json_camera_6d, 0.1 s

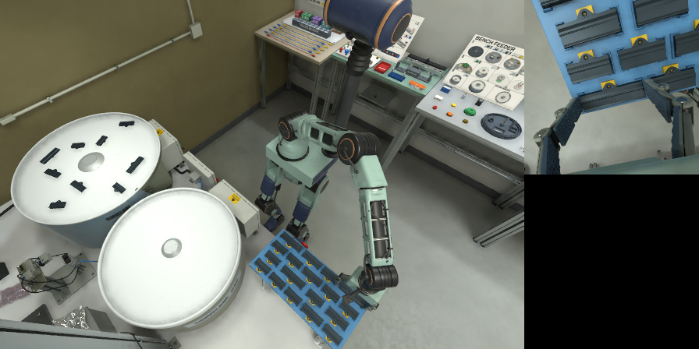R 327 431 922, 3 57 82, -73 -56 41, 103. Base. Camera 1011, -3 -57 -82
{"arm": {"position": [0.327, 0.431, 0.922], "rotation": [-0.688, 0.607, -0.398, -0.725, -0.556, 0.406], "gripper": 0.103}, "base": [0.000, 0.000, 0.000]}

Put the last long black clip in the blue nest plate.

{"arm": {"position": [0.328, 0.421, 0.907], "rotation": [-0.687, 0.607, -0.399, -0.726, -0.555, 0.406], "gripper": 0.115}, "base": [0.000, 0.000, 0.000]}
